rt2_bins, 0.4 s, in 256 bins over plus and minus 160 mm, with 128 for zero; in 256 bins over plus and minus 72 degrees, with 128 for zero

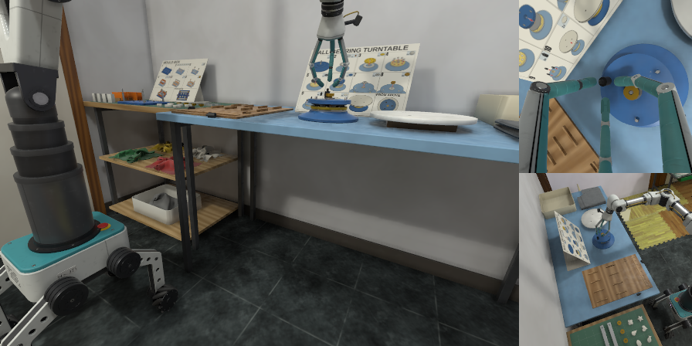R 610 -653 902, 48 9 -87, -86 -17 -49, 32, tips 0 -23 200, 20 11 200, -20 11 200. Base. Camera -275 -918 879, 81 49 -33, 52 -85 2

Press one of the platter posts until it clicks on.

0 129 128 130 122 160 127 208 128 128 128 128 128 128 128 128 128 128 128 128
